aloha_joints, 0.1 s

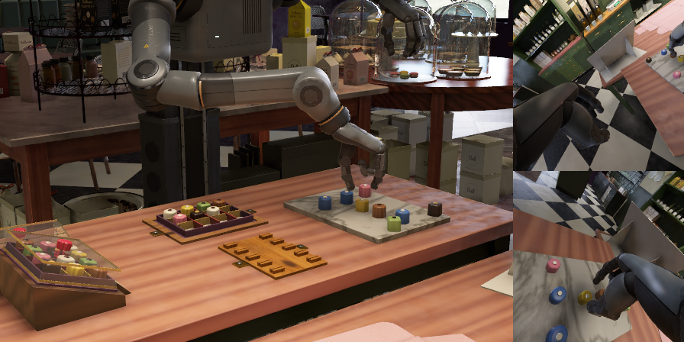R joints 33 40 -36 90 57 -57 -8, 639 -156 71, 1 1 -100, 72 69 1, 19, tips 17 22 124, 26 71 125, 6 44 74, -13 40 67. L joints 66 111 -59 132 -98 56 -131, 450 243 291, 0 0 -100, -100 0 0, 32, tips 17 -23 124, 26 -71 125, 6 -71 124, -15 -72 121. Torso joints 753. Camera 1509 -1359 506, -67 69 -27, 72 70 -1
[1.144, 1.933, -1.023, 2.310, -1.713, 0.979, -2.286, 0.33, 0.017, -0.023, 0.124, 0.026, -0.071, 0.125, 0.006, -0.071, 0.124, -0.015, -0.072, 0.121, 0.577, 0.702, -0.634, 1.577, 0.990, -0.997, -0.144, 0.20, 0.017, 0.022, 0.124, 0.026, 0.071, 0.125, 0.006, 0.044, 0.074, -0.013, 0.040, 0.067, 0.753]

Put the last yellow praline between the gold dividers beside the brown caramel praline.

[1.145, 1.932, -1.022, 2.310, -1.713, 0.980, -2.285, 0.33, 0.017, -0.023, 0.124, 0.026, -0.071, 0.125, 0.006, -0.071, 0.124, -0.015, -0.071, 0.121, 0.573, 0.698, -0.637, 1.569, 0.987, -0.987, -0.150, 0.20, 0.017, 0.022, 0.124, 0.026, 0.071, 0.125, 0.006, 0.044, 0.075, -0.013, 0.040, 0.067, 0.753]
